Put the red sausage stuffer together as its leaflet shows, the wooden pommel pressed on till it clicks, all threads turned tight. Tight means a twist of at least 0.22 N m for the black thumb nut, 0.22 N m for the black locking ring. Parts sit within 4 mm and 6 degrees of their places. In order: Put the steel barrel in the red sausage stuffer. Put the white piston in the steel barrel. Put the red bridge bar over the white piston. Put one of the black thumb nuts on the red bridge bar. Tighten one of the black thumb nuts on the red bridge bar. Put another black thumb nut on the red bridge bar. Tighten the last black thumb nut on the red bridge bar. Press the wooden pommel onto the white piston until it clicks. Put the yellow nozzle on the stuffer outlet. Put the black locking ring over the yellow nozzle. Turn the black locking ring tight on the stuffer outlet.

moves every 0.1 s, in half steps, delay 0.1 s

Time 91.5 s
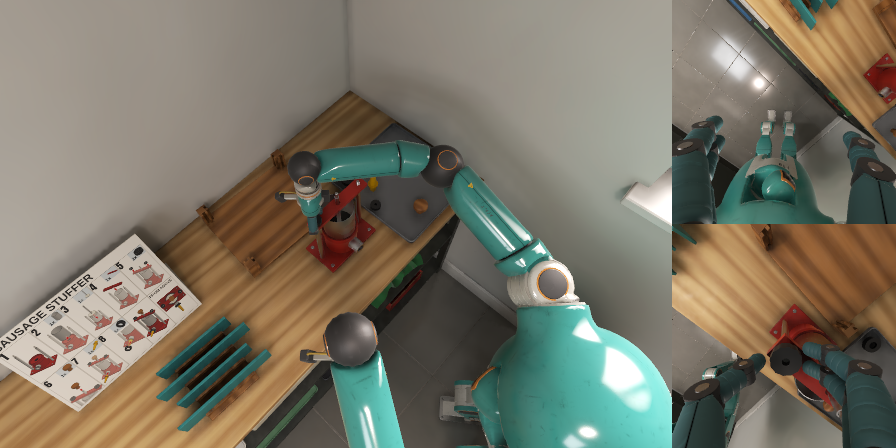C562 R475756388501600500485500599040t500471646i512528647m488528647e549705393 L499712286500600500506500600126t500575645i512426647m488426647e522684223

R500500500500382500500t500503500i500498500m500497500
R501500502500382500500t500505500i500495500m500495500
R501500502498386501500t500505500m500495500
R501500502498418501500t500505500i500495500m500495500
R500500500500462500500t500505500i500495500m500495500
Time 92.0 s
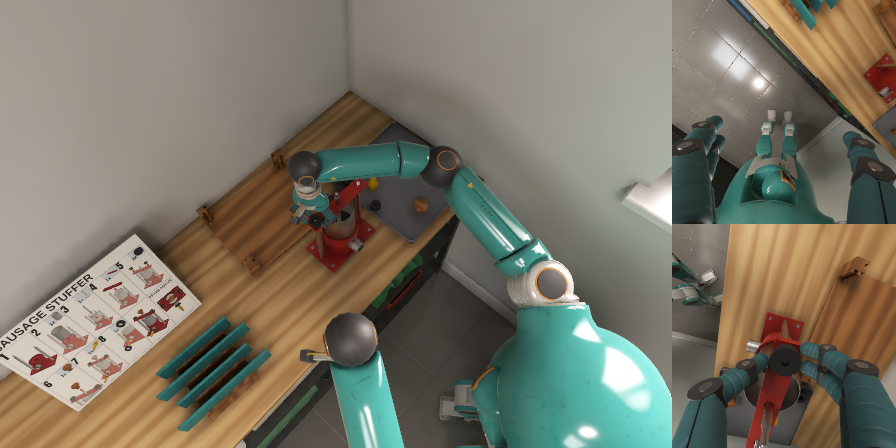C562 R475756388501600499405501532032t500475646i512525647m488524647e549707393 L499712286500600500506500600126t500575645i512426647m488426647e522684223

R499500498500514500500t500505500i500495500m500495500
R499500498500558500500t500500499i500495500m500499500e504492499
R499500498500588500500t500499499i500495500
R499500498500606500500t500511496i500494498m500491497
R500500500499612498500t500523491i500486494m500481493
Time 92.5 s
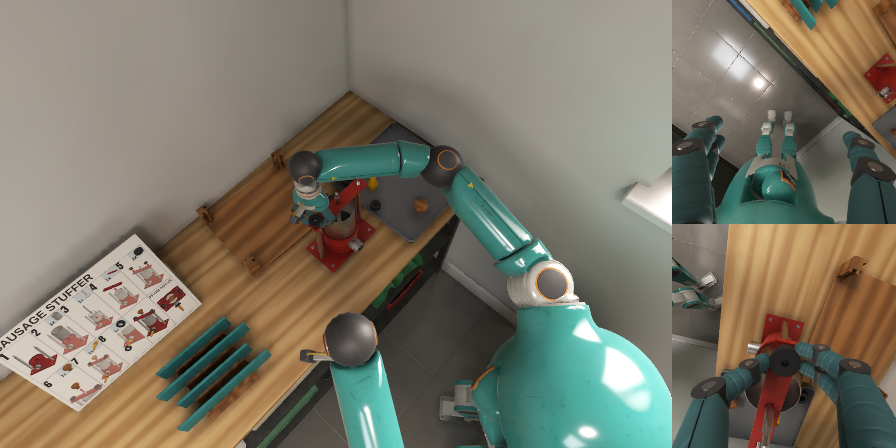C562 R475756388500600499415501552027t500477645i512519647m488523647e549706393 L499712286500600500506500600126t500575645i512426647m488426647e522684223

R502500501499614498500t500532484i500479490m500472488e501490498
R502500501502616499500i500478490
R502500499502616499500t500529485
R502498499499616498500
R502498499498616499500
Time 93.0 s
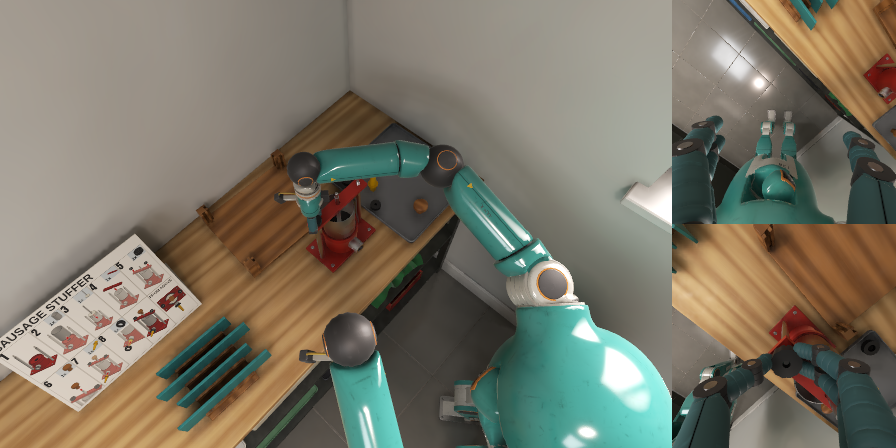C562 R474756388500600500505500600022t500481644i512518646m488522647e549704392 L499712286500600500506500600126t500575645i512426647m488426647e522684223

R504500499500614500500
R504498499500614500500e504486499
R503498497499614498500
R503500497499614498500
R503498495500616500500
